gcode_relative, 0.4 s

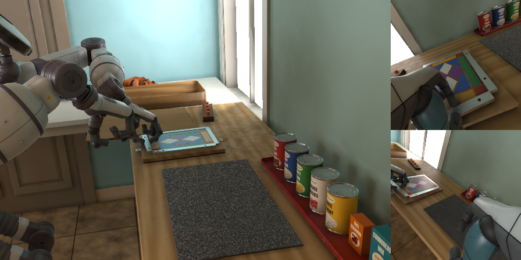R 479 -441 221, -4 17 -98, 96 28 1, 18, tips 24 31 134, 25 86 135, 9 54 92. L 616 11 26, -1 -20 -98, -100 1 1, 5, tips 25 -39 133, 28 -74 136, 9 -56 78. Camera 448 -1509 641, 22 91 -35, 97 -26 -6

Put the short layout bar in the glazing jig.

T1 G91 G1 X0.0 Y0.0 Z0.0 A0.0 B0.0 C0.0 S18.9
T2 G91 G1 X3.5 Y-0.3 Z0.0 A0.0 B0.0 C0.0 S0.0
